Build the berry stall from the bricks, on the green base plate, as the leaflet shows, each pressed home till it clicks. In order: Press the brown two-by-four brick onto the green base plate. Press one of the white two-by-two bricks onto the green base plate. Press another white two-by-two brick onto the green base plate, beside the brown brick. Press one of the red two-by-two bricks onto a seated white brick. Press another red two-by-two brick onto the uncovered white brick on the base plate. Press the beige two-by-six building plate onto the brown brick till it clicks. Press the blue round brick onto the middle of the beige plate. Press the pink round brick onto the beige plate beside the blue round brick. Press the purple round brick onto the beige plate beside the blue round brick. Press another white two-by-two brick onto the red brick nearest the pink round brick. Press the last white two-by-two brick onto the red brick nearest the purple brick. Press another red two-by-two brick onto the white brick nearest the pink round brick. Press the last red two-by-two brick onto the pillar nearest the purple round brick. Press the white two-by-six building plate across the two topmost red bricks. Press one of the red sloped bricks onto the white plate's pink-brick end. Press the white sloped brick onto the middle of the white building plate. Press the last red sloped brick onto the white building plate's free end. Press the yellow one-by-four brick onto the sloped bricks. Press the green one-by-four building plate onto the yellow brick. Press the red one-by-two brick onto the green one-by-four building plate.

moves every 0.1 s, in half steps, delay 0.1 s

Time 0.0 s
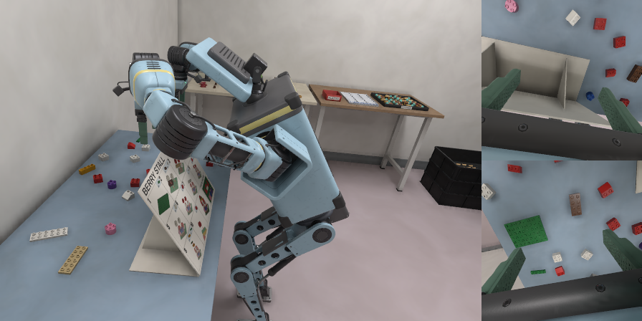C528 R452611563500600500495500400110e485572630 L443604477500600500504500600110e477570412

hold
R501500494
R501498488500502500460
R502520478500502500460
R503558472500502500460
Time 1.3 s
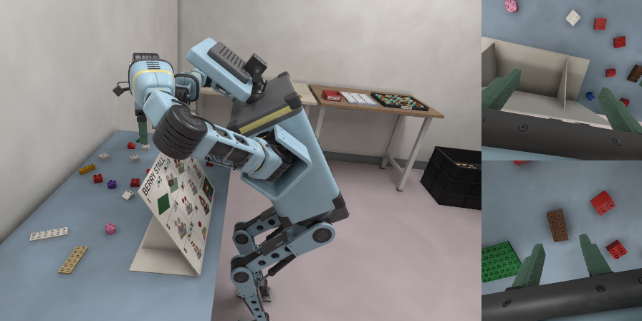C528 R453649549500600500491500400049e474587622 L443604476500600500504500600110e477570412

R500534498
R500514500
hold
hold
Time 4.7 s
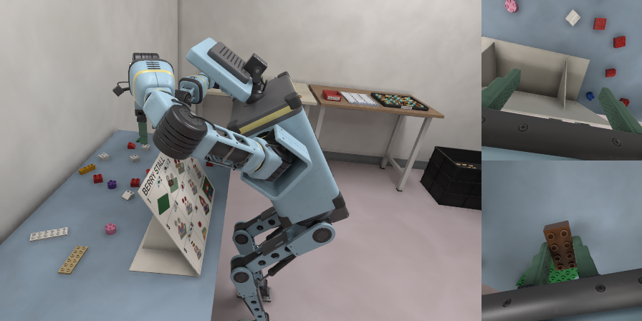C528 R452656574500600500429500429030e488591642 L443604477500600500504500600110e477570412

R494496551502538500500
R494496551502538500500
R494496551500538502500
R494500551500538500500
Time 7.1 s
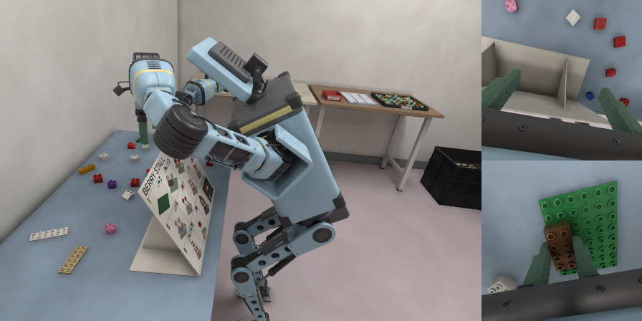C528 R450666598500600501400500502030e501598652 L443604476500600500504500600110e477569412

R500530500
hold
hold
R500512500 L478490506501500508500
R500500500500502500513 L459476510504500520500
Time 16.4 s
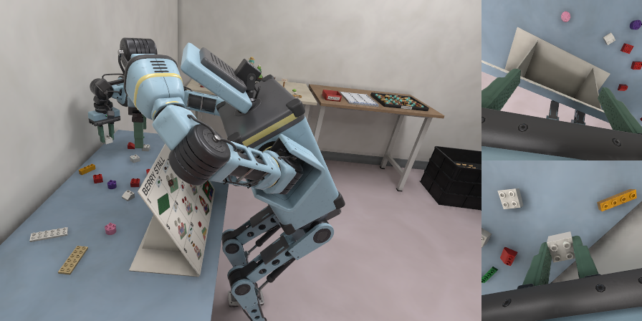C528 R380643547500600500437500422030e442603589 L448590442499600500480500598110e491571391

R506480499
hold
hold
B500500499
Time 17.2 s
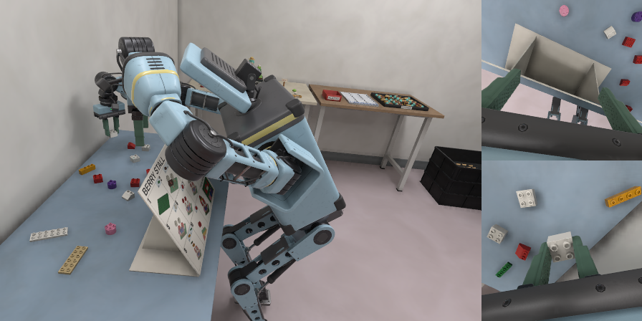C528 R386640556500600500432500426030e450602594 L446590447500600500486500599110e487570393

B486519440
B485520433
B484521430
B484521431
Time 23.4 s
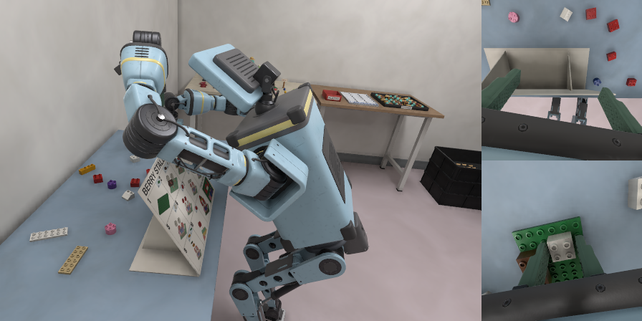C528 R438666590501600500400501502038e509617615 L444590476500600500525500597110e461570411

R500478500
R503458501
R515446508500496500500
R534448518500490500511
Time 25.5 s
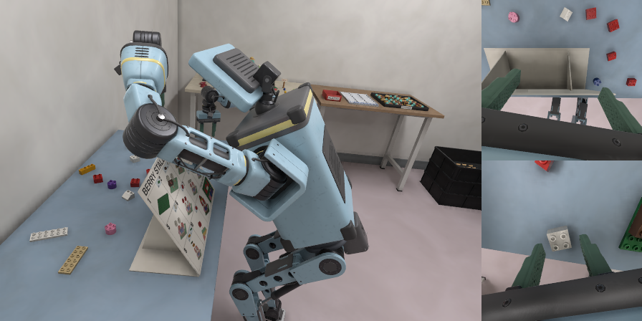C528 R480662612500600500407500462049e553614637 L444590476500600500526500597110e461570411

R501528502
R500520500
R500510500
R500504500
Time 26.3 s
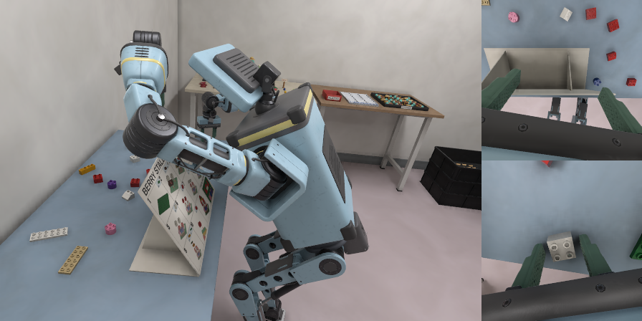C528 R481668612500600500408500462038e553615637 L444590476500600500526500597110e461570411

R500500500500500500469
hold
hold
R500488500
R497474499500502500500
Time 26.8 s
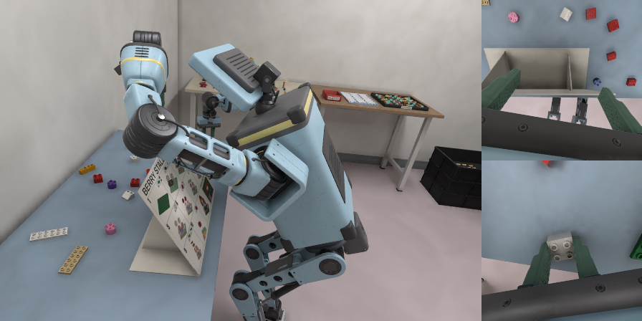C528 R481668612500600500408500462030e553615637 L444590476500600500526500597110e461570411

R484460497500506500500
R469452496500510500500
R442460492500514500500
R420472489500518500500e423490479
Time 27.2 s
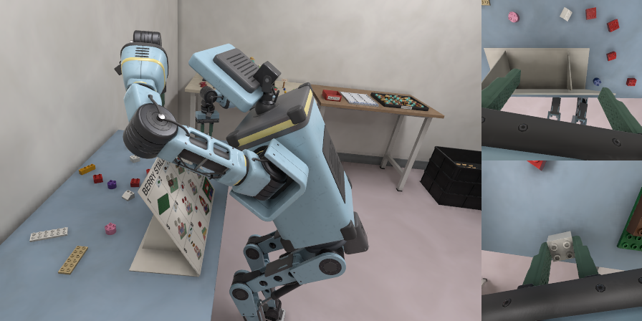C528 R476659612500600500406500467030e546613635 L444590476500600500526500597110e461570411

R409484486500520500500
R407488487501522502500
R411492486501522502500
R411494487503520501500
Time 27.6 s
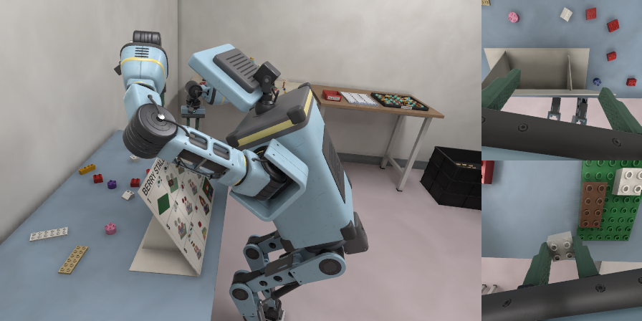C528 R456655609500600499402500482030e527612628 L444590476500600500526500597110e461570411

R418502487502520499500
R429514490500520500500
R452526495501516502500
R476532498501512502500
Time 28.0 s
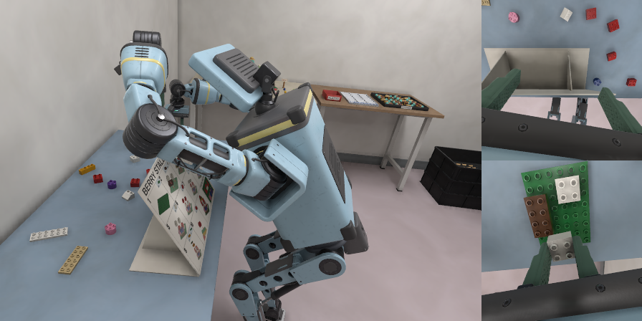C528 R440656607501600500400501497030e513612619 L444590476500600500525500597110e461570411

R492522501501508502500
R498508501
hold
hold
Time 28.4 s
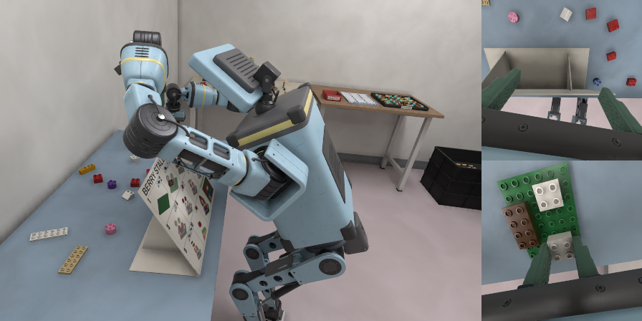C528 R438660606500600500400500502030e513614619 L444590476500600500526500597110e461570411

R503508501
R503516501497498499500
R502520499
R500520500
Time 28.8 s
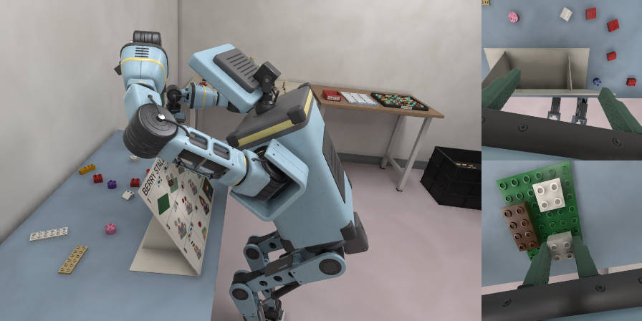C528 R438663607500600499400501501030e513615619 L444590476500600500526500597110e461570411

R500516500
R500512500
R500512500
R500514500
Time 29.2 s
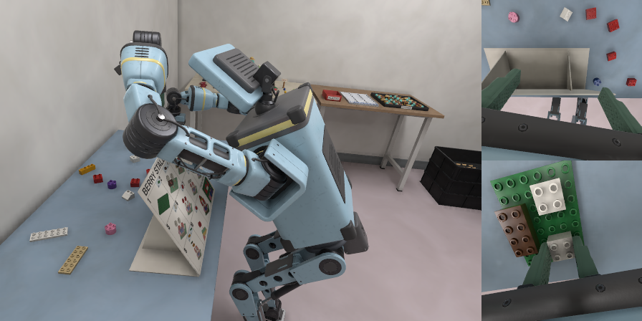C528 R438666607500600499400500501030e513616619 L444590476500600500526500597110e461570411

R500520500
R502524499
R502520499
hold
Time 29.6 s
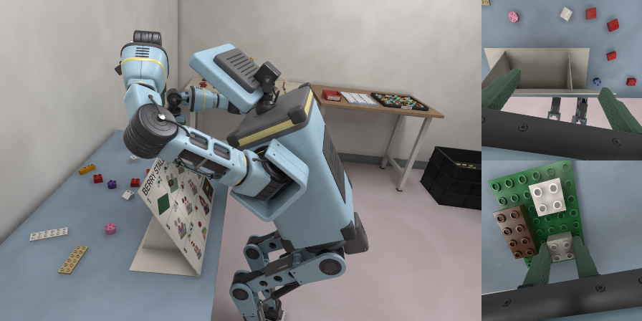C528 R438666607500600500400500501030e513617619 L445590476500600500526500597110e461570411

hold
R500510500
R502502499499500498510
R502498499499500498508
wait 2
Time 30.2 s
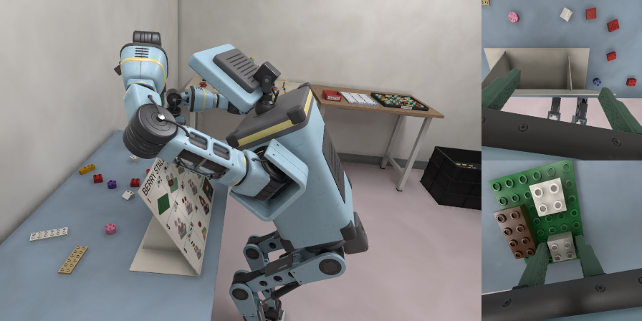C528 R438666607501600500400501501038e513616619 L444590476500600500525500597110e461570411

R500496500
R498480501
R501460497
R516450484
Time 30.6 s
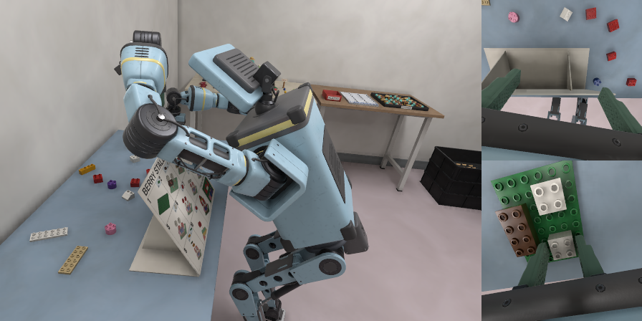C528 R438663607501600499400501501038e513615619 L444590476500600500525500597110e461570411

R530452469500500500511
R547464451
R563480437
R569492430e530498521
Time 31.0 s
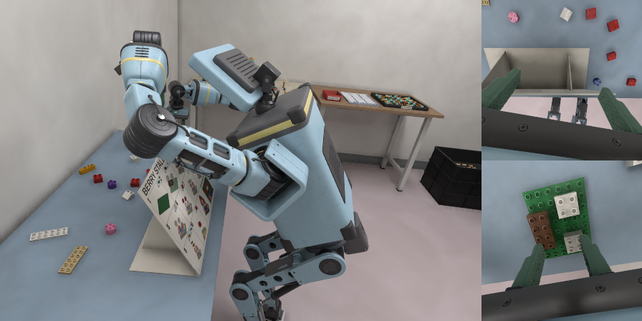C528 R446654598500600500400500501049e518613623 L444590476500600500526500597110e461570411

R569498428e527498518
R569500428
R571502428
R571500428
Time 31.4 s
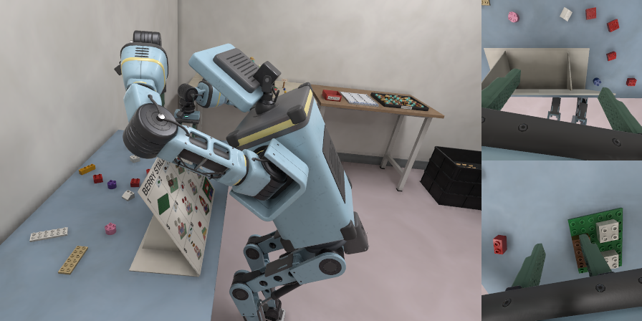C528 R461653583500600500400500501049e523613626 L444590476500600500525500597110e461570411

R570502426
R568502427
R567504429
R564512434e487502492
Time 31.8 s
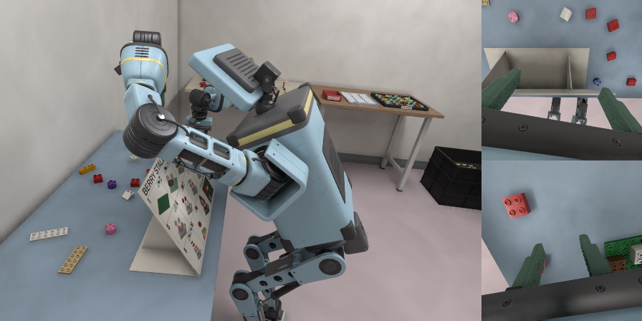C528 R476654567500600500400500501049e522614625 L444590476500600500525500597110e461570411

R557520443
R539528459500500500500
R521534476
R509522489
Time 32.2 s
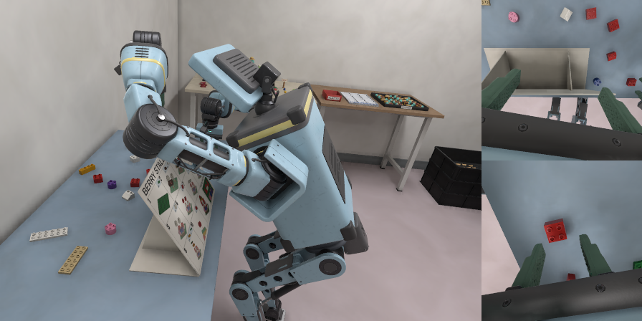C528 R486659556500600500400500501049e519616623 L444590476500600500526500597110e461571411

hold
hold
hold
R501514502
R501528504500498500500
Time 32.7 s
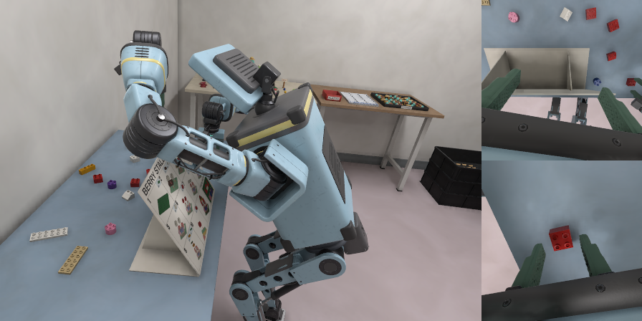C528 R487661555500600500400500501049e520618623 L444590476500600500526500597110e461570411

R501532504
R500528500
R500520500
R500510500
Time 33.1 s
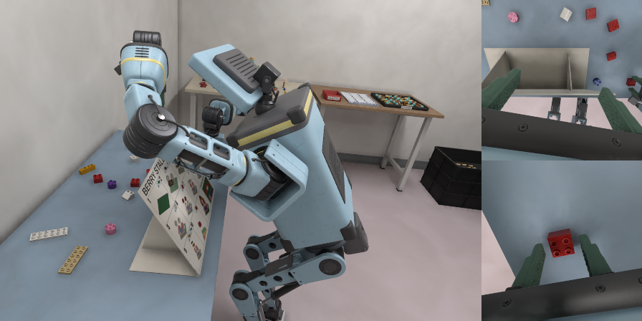C528 R487667555500600500400500500049e521621624 L444590476500600500526500597110e461571411

R500504500
hold
R500500500500500500460
R500500500498500501460
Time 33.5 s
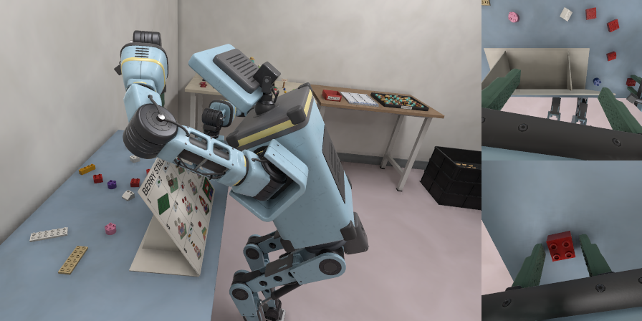C528 R487668555500600500400500500049e521621624 L444590476500600500526500597110e461571411

R500500500498500501460
R500500500500500500469
hold
hold
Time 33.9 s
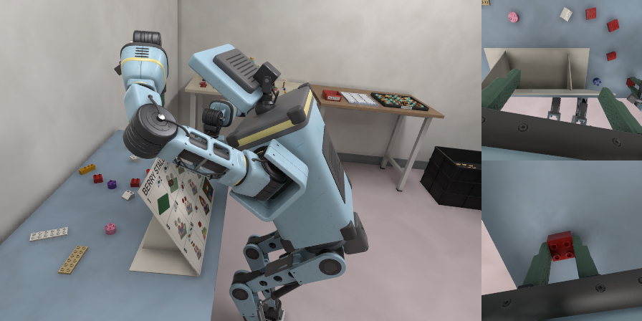C528 R487668555500600500400500500030e521621624 L444590476500600500526500597110e461571411

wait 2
R500488500
R498474501
R485460511
R466452524
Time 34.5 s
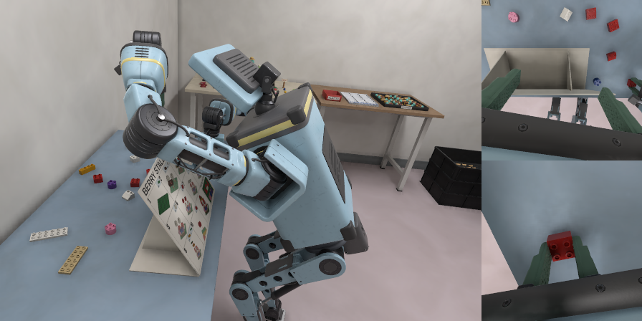C528 R487664556500600500400500500030e521619624 L444590476500600500526500597110e461571411

R444458540
R427472552e501478502
R420482556
R418486557
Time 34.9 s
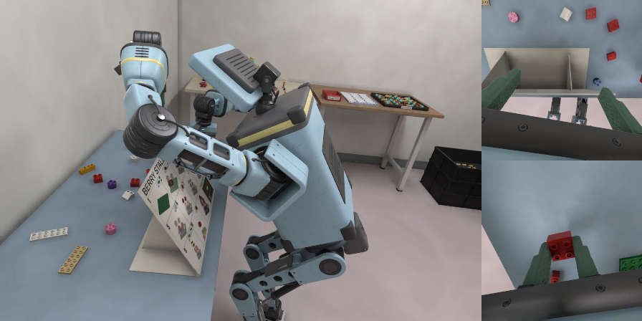C528 R474656565501600499400501500030e520614624 L444589476500600500526500597110e461570411

R418490557
R416490558503502501500
R417490560
R418492557
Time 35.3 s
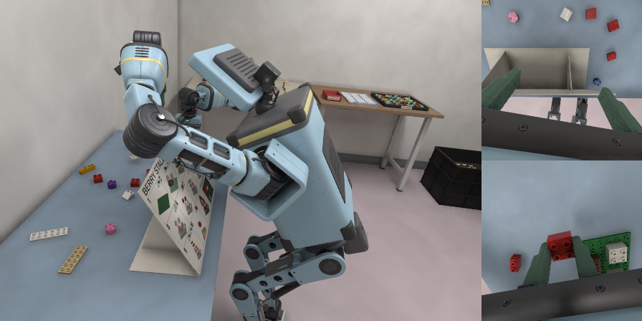C528 R456654578501600500400501501030e516613621 L444590476500600500526500597110e461570411

R423500553501500502500
R430512549
R451526536
R473532520
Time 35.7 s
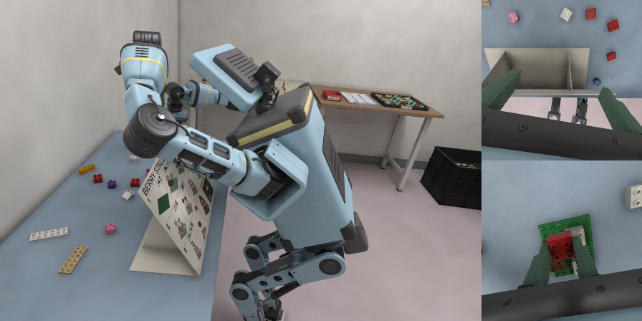C528 R440654589501600499400501501030e510612616 L444590476500600500526500597110e461570411

R490522508
R496508501
hold
hold
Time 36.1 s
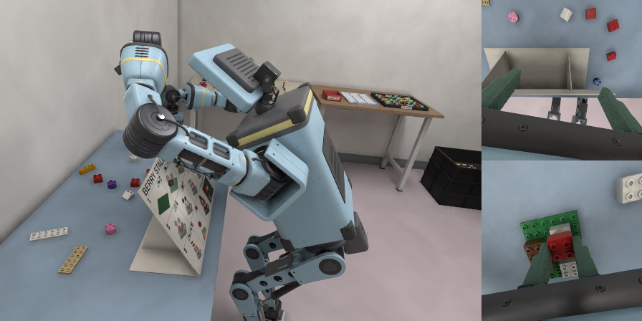C528 R438658591500600500400500501030e509614615 L444590476500600500526500597110e461570411

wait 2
R502506499
R502510499497500499500
R500512500
R498512501
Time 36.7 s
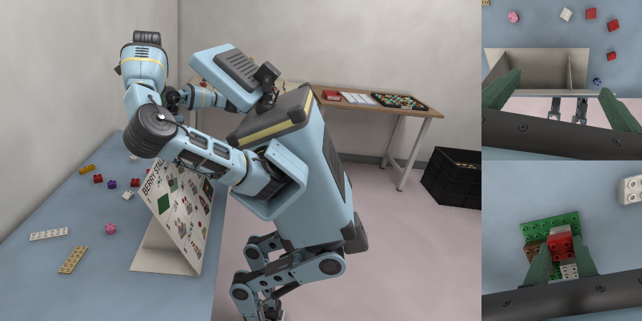C528 R438660591501600499400501501030e510615616 L444590476500600500526500597110e461570411

R500514500
R500514500
R500520500
R500522500
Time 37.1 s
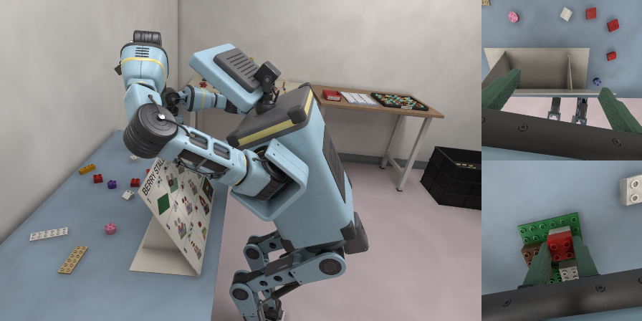C528 R438661591500600499400500501030e510615615 L445589476500600500526500597110e461570411

R500520500
hold
hold
R500510500
R500502500500500500513
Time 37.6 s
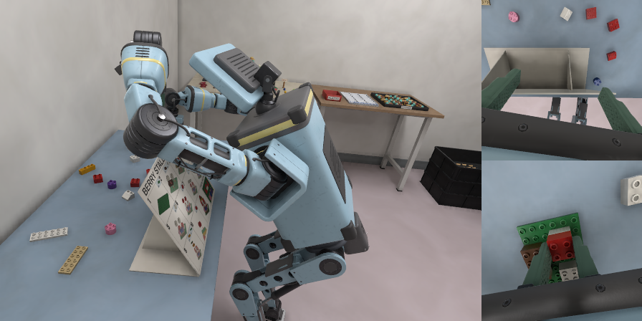C528 R438662591500600499400500501030e510615615 L445590476500600500526500597110e461570411

R500500500
hold
R502498499
R502494499
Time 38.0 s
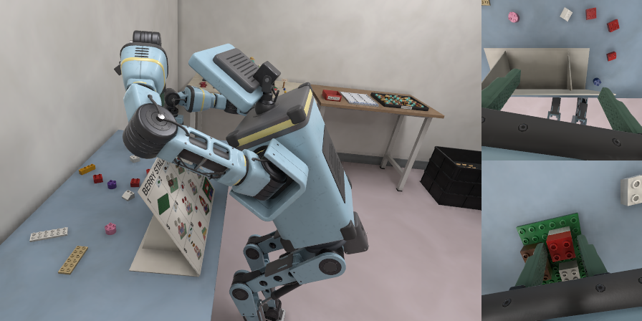C528 R438662591500600499400500501043e510615616 L444590476500600500525500597110e461570411

R500478500
R497462497
R484466478
R473480458
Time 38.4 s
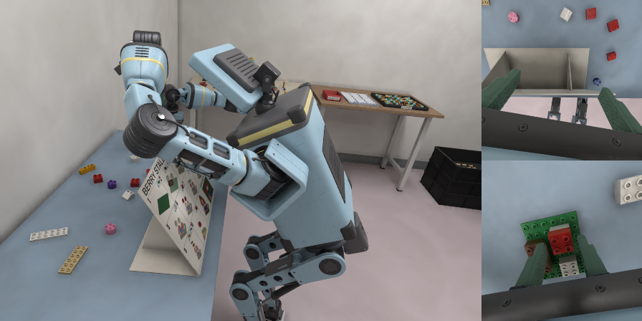C528 R437656589500600499400500501043e508613614 L444589476500600500526500597110e461570411

R466486448
R466488448
R471490457
R479492469503500501500
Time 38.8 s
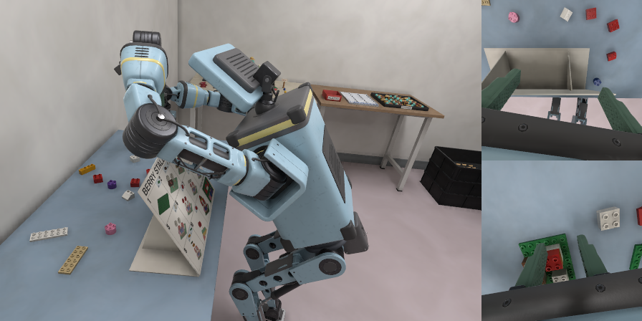C528 R429653578500600499400500501043e500611605 L444590476500600500526500597110e461570411

R490496484
R496498495
R500500500
hold
B501500501
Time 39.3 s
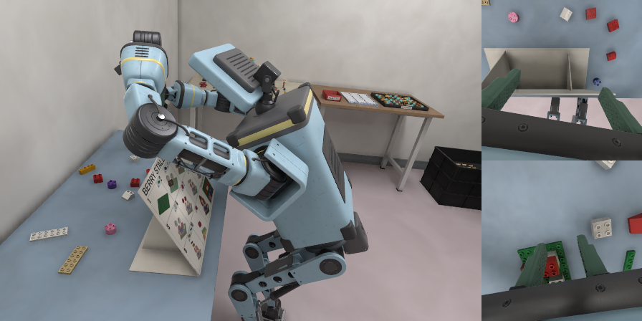C528 R428652576500600500400500501043e499610603 L444590476500600500526500597110e461570411

B507504511
B518512528
B529521545
B535526555
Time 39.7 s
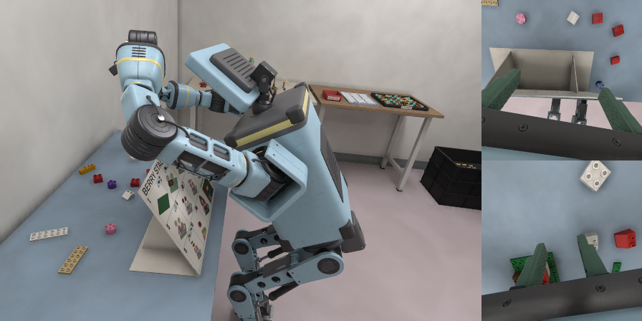C528 R414652563499600500400499494043e482610595 L439589465500600499518501598110e459570401

B536526556
B532523550
B523516537
B511507518
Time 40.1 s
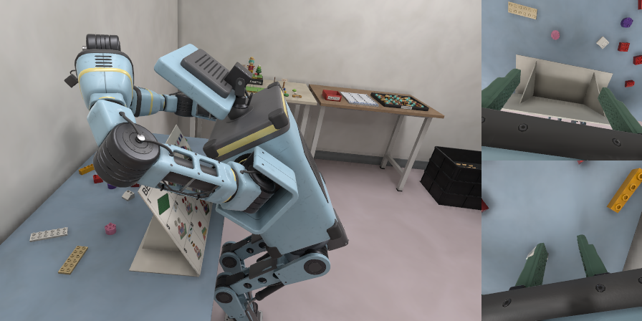C528 R388653532500600500402500479043e451610574 L426590438500600500503500600110e458570379

hold
hold
hold
hold
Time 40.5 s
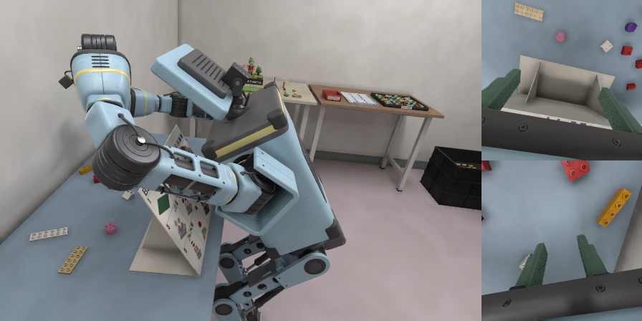C528 R388652532500600500402500478043e450610574 L427589438500600500503500600110e458570378

hold
hold
hold
R499480488500494500500
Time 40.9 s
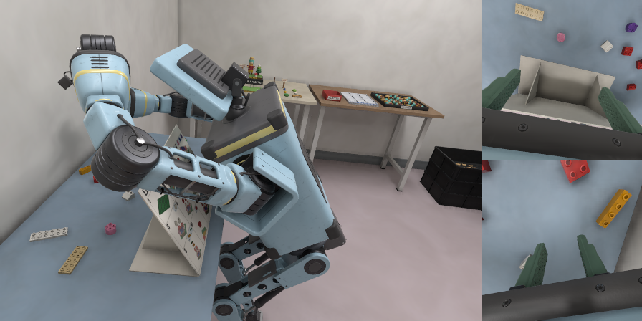C528 R388652532500600500402500478043e450610574 L427590438500600500503500600110e458570378

R493464470500490500506
R488482439500486500500
R484514413500482500500
R484536409500480500500
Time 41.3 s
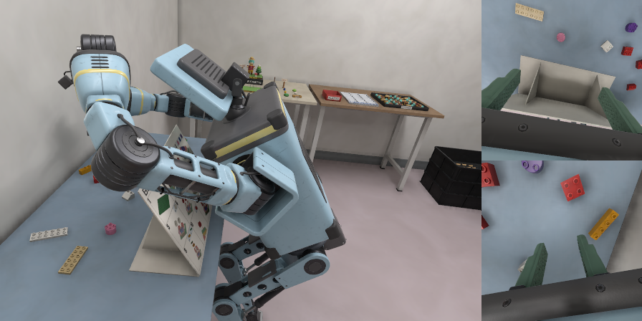C528 R386649519500600500405500468043e447608563 L427590438500600500503500600110e458570378

R485544419500480500500
R489548449500484500500
R496544476500488500500
R499528494500492502500
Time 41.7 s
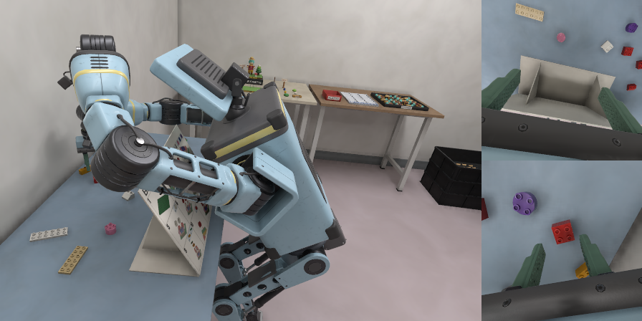C528 R383659507501600500410501457049e445612552 L427590438500600500503500600110e458570378

hold
hold
R500500500
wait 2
R500502502
hold
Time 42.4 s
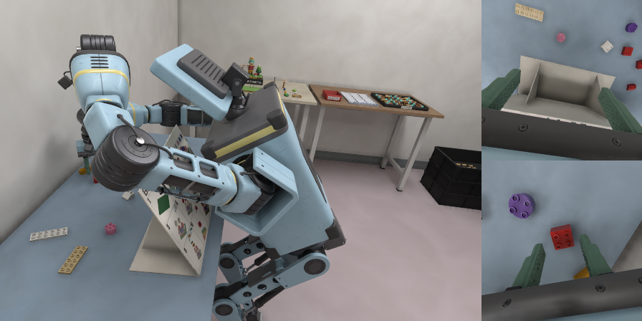C528 R383660507500600500411500455049e445612552 L427590438500600500503500600110e458570378

hold
hold
R500512498
R498524496500498498500
